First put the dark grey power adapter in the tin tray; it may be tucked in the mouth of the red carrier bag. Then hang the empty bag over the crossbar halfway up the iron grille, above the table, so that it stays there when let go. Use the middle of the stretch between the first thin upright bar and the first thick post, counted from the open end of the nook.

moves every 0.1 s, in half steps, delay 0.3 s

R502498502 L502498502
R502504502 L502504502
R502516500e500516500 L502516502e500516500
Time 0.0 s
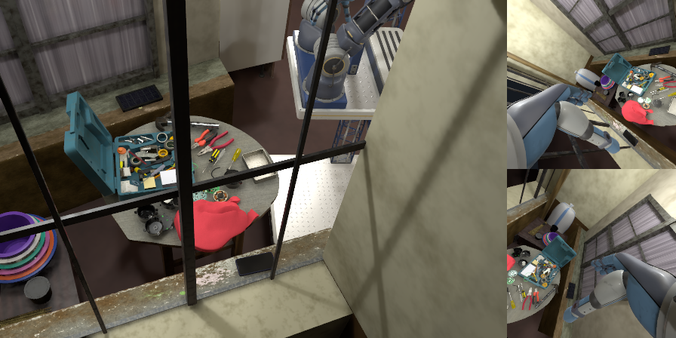C552 R515698621500600500400500494081t513490603i518589604m503590605r489590602e587697673 L571711550500600500600500506081t513510603i518411604m503411605r489410602e636709603

R502530500e500534498 L502530500e500534500
R502544500e500542502 L502542500e500544500
R502548502e505542505 L502548502e504544501
R502546502e505540503 L502548502e504544501
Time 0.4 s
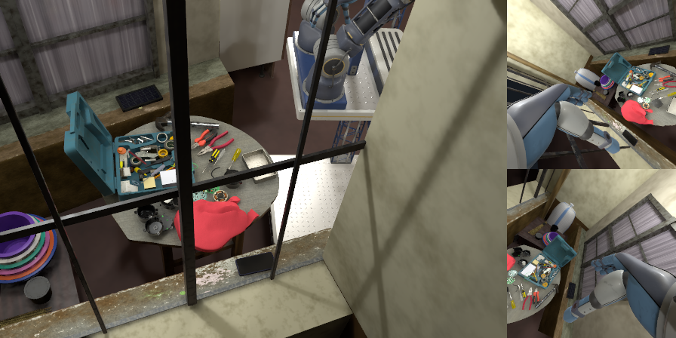C552 R515702621500600500400500494081t513490603i518589604m503590605r489590602e588700673 L571715550500600500600500506081t513510603i518411604m503411605r489410602e637713603

R502540502e500540500 L502540502e500540500
R502538502e500540500 L502538500e498540500
R502538502e500540500 L502538500e498540500
R502538502e500540500 L502540502e500540500
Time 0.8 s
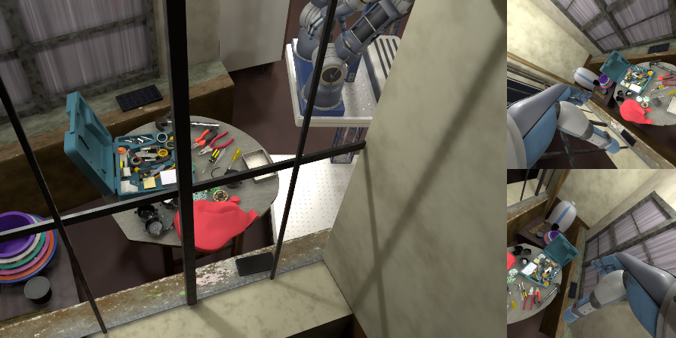C552 R515712621500600500400500494081t513490603i518589604m503590605r489590602e588709674 L571725550500600500600500506081t513510603i518411604m503411605r489410602e637722603

R502536502e498540498 L502536502e500540500
R502526500e493540493 L502526502e493538497
R502512500e493526493 L502512502e493522497
hold
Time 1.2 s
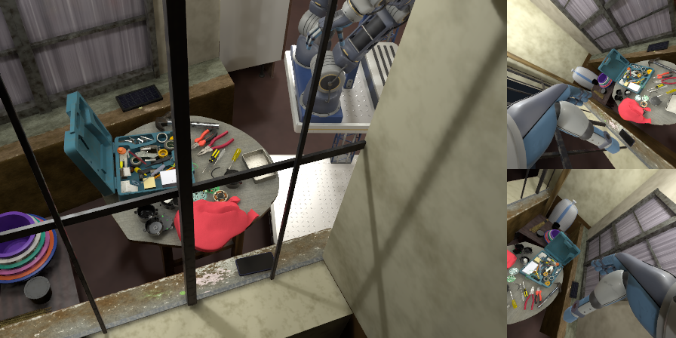C552 R515720621500600500400500494081t513490603i518589604m503590605r489590602e588718674 L571734550500600500600500506081t513510603i518411604m503411605r489410602e637731603

hold
L502500500
hold
hold
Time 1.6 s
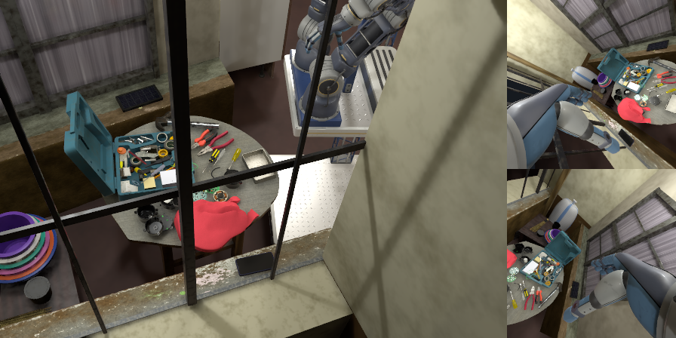C552 R515722621500600500400500494081t513490603i518589604m503590605r489590602e587722673 L571735550500600500600500506081t513510603i518411604m503411605r489410602e636734603

Lr500501500
Li501500500r500515501
Li502500500m501500500r500540492
Lm502500500r502553468
Lr502538454
hold
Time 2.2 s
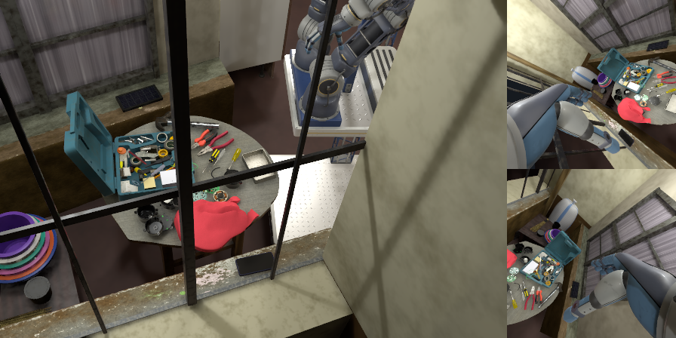C552 R515722621500600500400500494081t513490603i518589604m503590605r489590602e587722673 L571736550500600500600500506081t513510603i518411604m503411605r489419603e636734603

hold
Lr500500495
L500500502t500496501i500505501m500505500
L492506499500498500500t500488501i500508501m500512500
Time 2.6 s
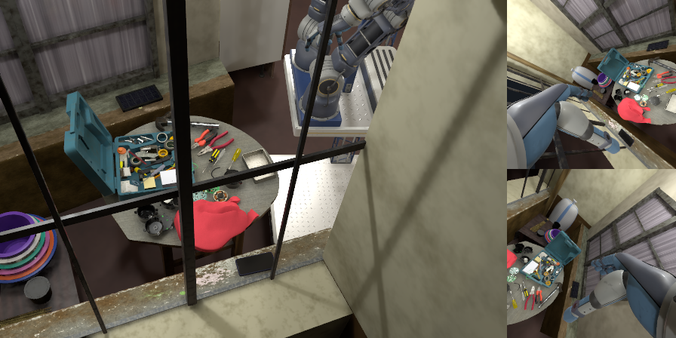C552 R515722621500600500400500494081t513490603i518589604m503590605r489590602e587722673 L571736550500600500600500506081t513510603i520411604m505411605r491466558e636734603

L477514494500494500500t500489501
L453530490498488500500t500494500i500505500m500505500
L432544486498484500500t499500500i500501500
L419552482498482500500t500494501i500504501m500504500r500500499
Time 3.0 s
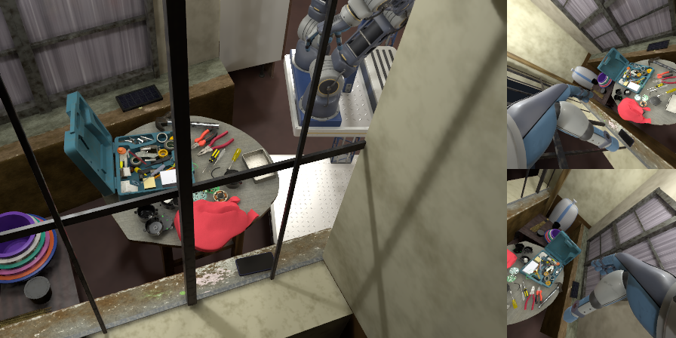C552 R515722621500600500400500494081t513490603i518589604m503590605r489590602e587722673 L570736550500600500600500507077t513506604i520416605m505416605r491466556e636733603

L413554481498480500500t500499500i500503500m500502500r501500500
L411554482498480500500t500494500m500502500r500500499
L413556479498480500500t501488500i500505500m500505500r500500498
L417558481498480500500t500502500i500499500m500499500r500500501
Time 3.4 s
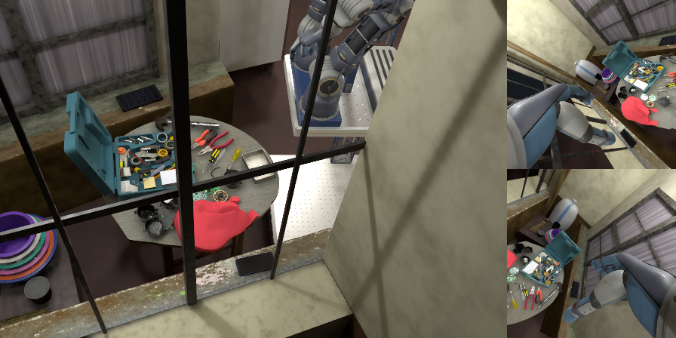C552 R515722621500600500400500494081t513490603i518589604m503590605r489590602e587722673 L556745547500600499598500518066t512499605i520421606m505422605r491466556e631731604

L421562482498480500500r500500501
L426568483498480500500
L432572482498480502500
L438576483498480502500
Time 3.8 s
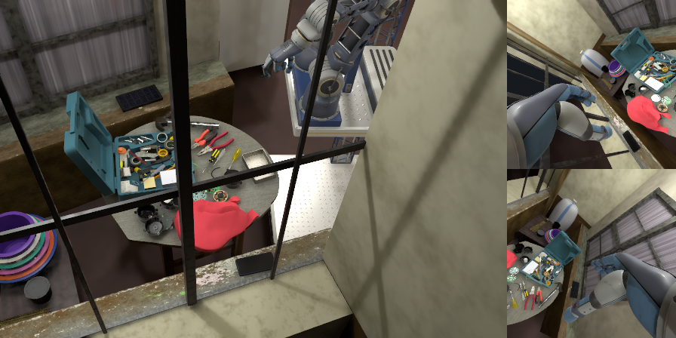C552 R515722621500600500400500494081t513490603i518589604m503590605r489590602e587722673 L534759542501600498594500534056t513493605i520424606m505425605r492466555e615725604

L442582484499482504500
L446586483497482505500
L450590483497480505500
L457592486499480504500
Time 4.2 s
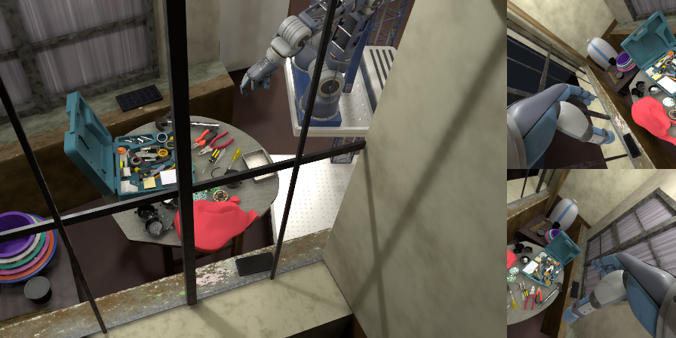C552 R515722621500600500400500494081t513490603i518589604m503590605r489590602e587722673 L521774538501600498589500547063t512498605i520423606m505423605r491466556e605723603

L461594487499482504500
L463596486499482506500
L467598488499482506500
L476600490498482509500
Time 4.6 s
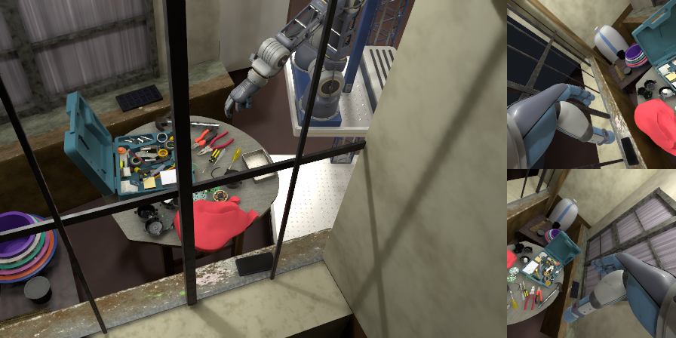C552 R515722621500600500400500494081t513490603i518589604m503590605r489590602e587722673 L509794535498600496581503559063t513499605i520423606m505423605r491466556e590722601

L482600491498482509500
L488602492499482508500
L491604494500482510500
L495604497500484512500
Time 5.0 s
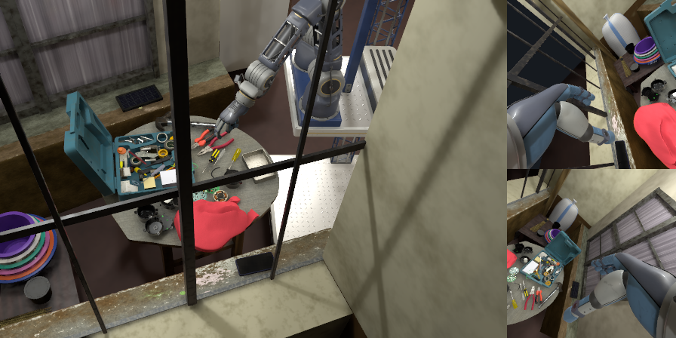C552 R515722621500600500400500494081t513490603i518589604m503590605r489590602e587722673 L501818532494600495570508570063t513499605i520423606m505423605r491466556e569725595

L500604500501484514500
L504604501503484514500
L507604505503484516500
L512604508503484518500
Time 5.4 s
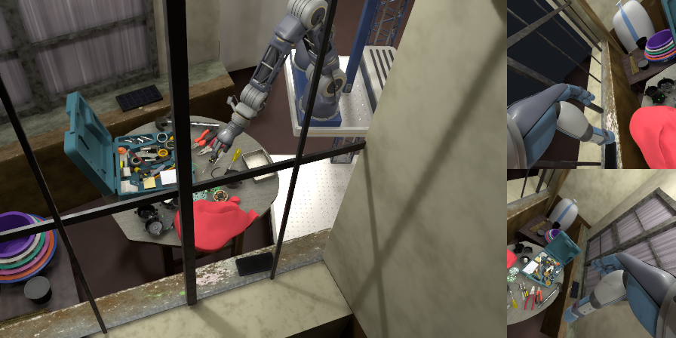C552 R515722621500600500400500494081t513490603i518589604m503590605r489590602e587722673 L499839531488599494561512578063t513499605i520423606m505423605r491466556e558731584

L516604511505484517500
L521602514506482519500
L524600520508484521500
L529598523508484523500e464614423
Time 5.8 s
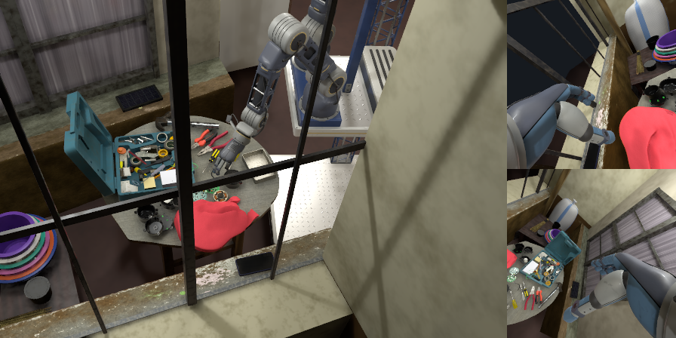C552 R515722621500600500400500494081t513490603i518589604m503590605r489590602e587722673 L500865532476597495548517586063t513499605i520423606m505423605r491466556e541749565

L531596527508482523500e472624426
L536594532511482524500e478630435
L539588536513484526500e490636443
L544582541513482526500
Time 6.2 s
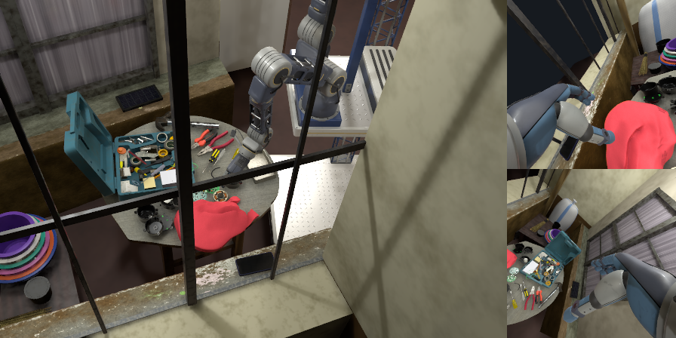C552 R515722621500600500400500494081t513490603i518589604m503590605r489590602e587722673 L504884535464593496536517592063t513499605i520423606m505423605r491466556e534766553

L547578544513482526500
L549574548513482528500
L552570549513482528500
L551566547513482524500
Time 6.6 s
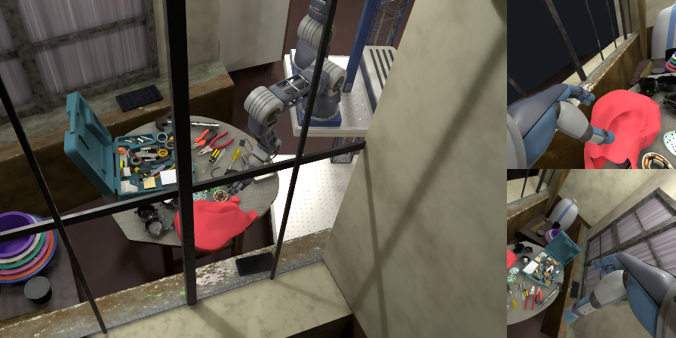C552 R515722621500600500400500494081t513490603i518589604m503590605r489590602e587721673 L512904543447585499520514597063t513499605i520423606m505423605r491466556e531795540

L544564543512484522500
L535566534510488519500
L527570526506492513500
L517572515503496508500
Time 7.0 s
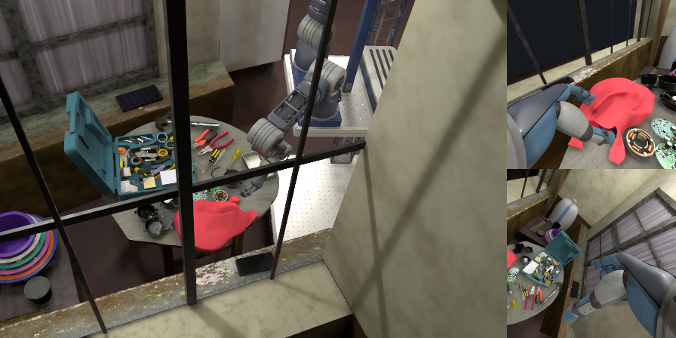C552 R515722621500600500400500494081t513490603i518589604m503590605r489590602e587721673 L523921555430572498502505600063t513499605i520423606m505423605r491466556e538832536

L509568506
L503550504
L502532502
L502516500
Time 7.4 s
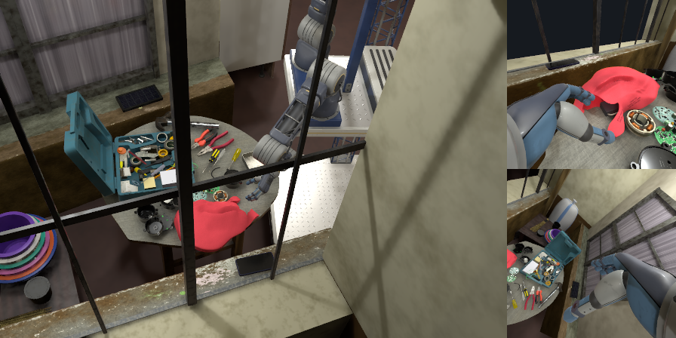C552 R515722621500600500400500494081t513490603i518589604m503590605r489590602e587721673 L528937559424565497497500600063t513499605i520423606m505423605r491466556e542849539

hold
hold
L502498502500498500500
hold
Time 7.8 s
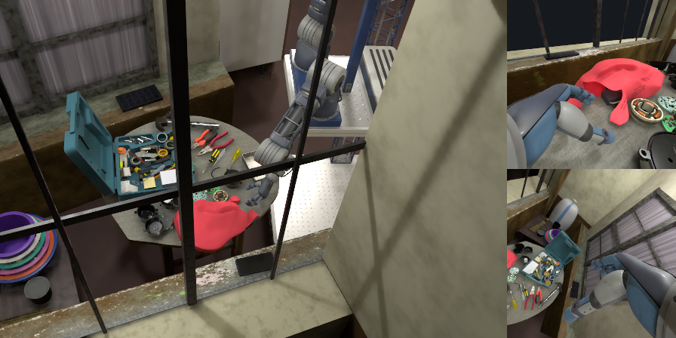C552 R515722621500600500400500494081t513490603i518589604m503590605r489590602e587721673 L528943559424565497497500600063t513499605i520423606m505423605r491466556e543853541

L500498500
L499502492500500502500
L495506485501500506500
L491514473500500510500
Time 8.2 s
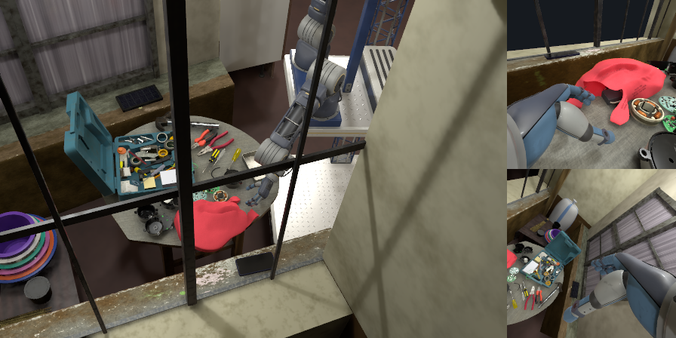C552 R515722621500600500400500494081t513490603i518589604m503590605r489590602e587721673 L528943559425566497496500600063t513499605i520423606m505423605r491466556e543853541

L485522462500500512500
L480520459501500514500
L476514460501500514500
L473508466500500510500
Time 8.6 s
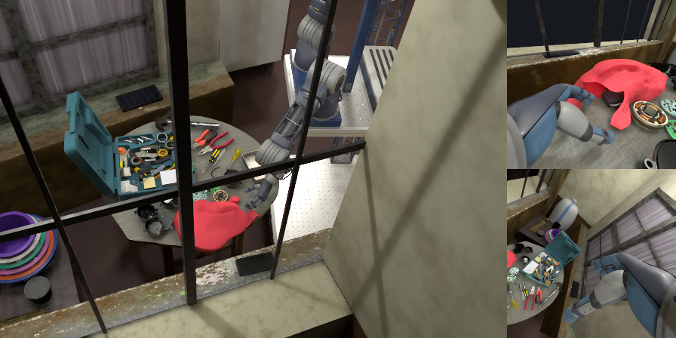C552 R515722621500600500400500494081t513490603i518589604m503590605r489590602e587721673 L526945556422562497496500600063t513499605i520423606m505423605r491466556e544853540

L469504475499500506500
L467502486499500504500
L468500492t500497500i500501500m500502500
L469498498t500488500i500506500m500507499r500500498
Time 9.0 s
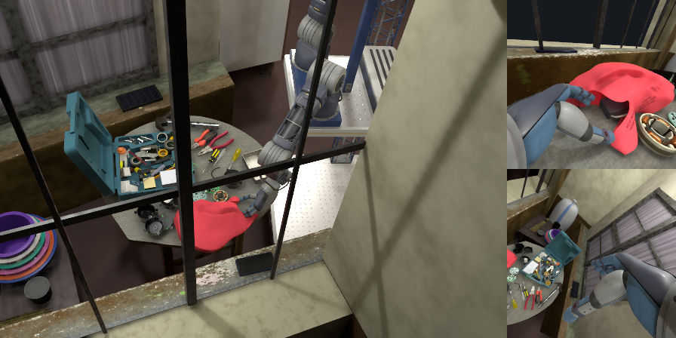C552 R515722621500600500400500494081t513490603i518589604m503590605r489590602e587721673 L520949547416554497496499600063t513499605i519423606m505423605r491466556e546854540

L471498499t501478499i500511500m500511499
L482500499t501474497i500513500m500514498r500500497
L493500497t502477495i499514499m500515498
L500502498t501478494i499515498m500516497r500500498
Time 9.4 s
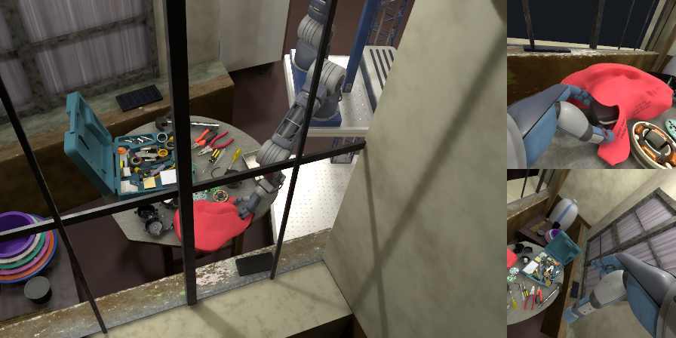C552 R515722621500600500400500494081t513490603i518589604m503590605r489590602e587721673 L513949545415553497496500600058t513495605i519424606m505425605r491466555e544854541

L502502500t501477493i499515497m499516497r500500498
Li499515497r500500498
Lm499516497r500500498
Lr500500498
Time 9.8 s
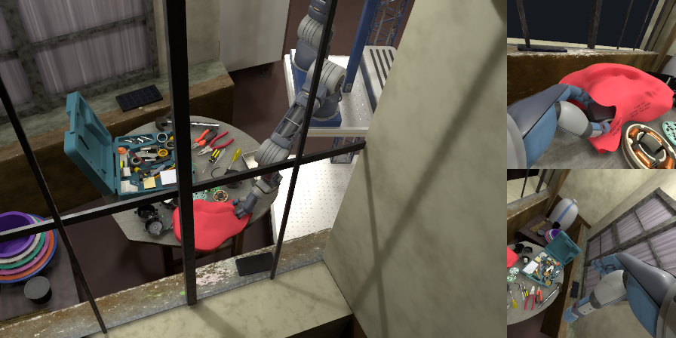C552 R515722621500600500400500494081t513490603i518589604m503590605r489590602e587721673 L511949545415553497496500600040t514485605i520433606m506432605r492466552e543853541

Lt501475493i499514497r500499498
Lm500516496r500499498
Lt501474493i499514498
Lr500499499
Li499514498r500499499
hold
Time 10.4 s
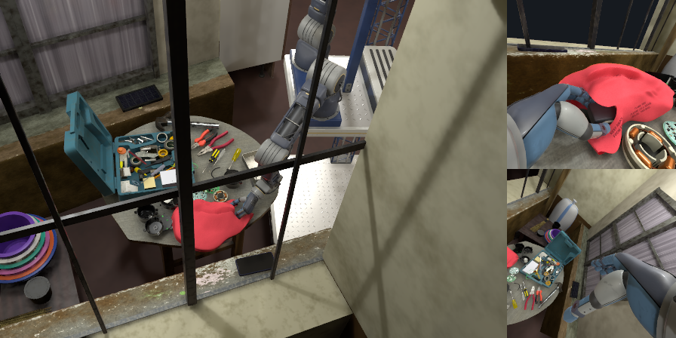C552 R515722621500600500400500494081t513490603i518589604m503590605r489590602e587721673 L511949545415553497496500600039t514486604i520434605m506434605r491465548e543853541

Lr500499499
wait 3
Li498514497
hold
L504500501
L513500502
L523498506
L537494512500500498500
